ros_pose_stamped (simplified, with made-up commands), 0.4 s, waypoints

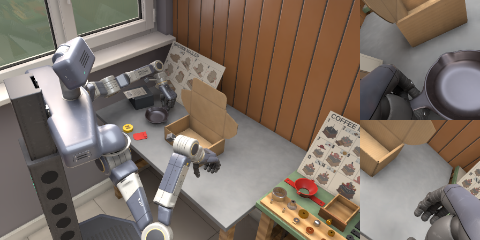R 402 -285 182, 0 0 -100, 97 26 0, 35, tips 15 22 124, 21 71 126, 4 72 126, -13 72 122, -27 75 109. L 577 333 20, -16 -6 -99, -35 94 0, 0, tips 16 -40 122, 17 -51 123, 6 -44 67, -10 -40 60, -21 -40 54. Base. Camera -170 -1072 1175, 40 68 -61, 86 -51 1
right_pose: {position: {x: 0.4016, y: -0.2854, z: 0.1821}, orientation: {x: 0.608, y: 0.794, z: -0.002, w: 0.000}}
right_gripper: {position: 0.0348}
right_thumb: {thumb_x: 0.0152, thumb_y: 0.0217, thumb_z: 0.1245}
right_index: {index_x: 0.0213, index_y: 0.0713, index_z: 0.1256}
right_middle: {middle_x: 0.0045, middle_y: 0.0715, middle_z: 0.1255}
right_ring: {ring_x: -0.0129, ring_y: 0.0724, ring_z: 0.1215}
right_little: {little_x: -0.0273, little_y: 0.0747, little_z: 0.1091}
left_pose: {position: {x: 0.5774, y: 0.3329, z: 0.0203}, orientation: {x: 0.177, y: -0.981, z: 0.015, w: 0.083}}
left_gripper: {position: 0.0000}
left_thumb: {thumb_x: 0.0160, thumb_y: -0.0397, thumb_z: 0.1216}
left_index: {index_x: 0.0171, index_y: -0.0512, index_z: 0.1226}
left_middle: {middle_x: 0.0063, middle_y: -0.0439, middle_z: 0.0669}
left_ring: {ring_x: -0.0097, ring_y: -0.0401, ring_z: 0.0600}
left_little: {little_x: -0.0212, little_y: -0.0400, little_z: 0.0540}
base: {forward: 0.0000, left: 0.0000, turn_left: 0.000}

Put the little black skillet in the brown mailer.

right_pose: {position: {x: 0.4015, y: -0.2856, z: 0.1819}, orientation: {x: 0.608, y: 0.794, z: -0.002, w: 0.000}}
right_gripper: {position: 0.0344}
right_thumb: {thumb_x: 0.0145, thumb_y: 0.0216, thumb_z: 0.1244}
right_middle: {middle_x: 0.0045, middle_y: 0.0715, middle_z: 0.1256}
right_ring: {ring_x: -0.0129, ring_y: 0.0721, ring_z: 0.1215}
right_little: {little_x: -0.0272, little_y: 0.0747, little_z: 0.1091}
left_pose: {position: {x: 0.5775, y: 0.3314, z: 0.0224}, orientation: {x: 0.178, y: -0.980, z: 0.014, w: 0.085}}
left_thumb: {thumb_x: 0.0200, thumb_y: -0.0697, thumb_z: 0.1056}
left_index: {index_x: 0.0231, index_y: -0.0242, index_z: 0.1060}
left_middle: {middle_x: 0.0063, middle_y: -0.0439, middle_z: 0.0639}
left_ring: {ring_x: -0.0097, ring_y: -0.0413, ring_z: 0.0565}
left_little: {little_x: -0.0212, little_y: -0.0409, little_z: 0.0520}
base: {forward: 0.0000, left: -0.0002, turn_left: 0.000}
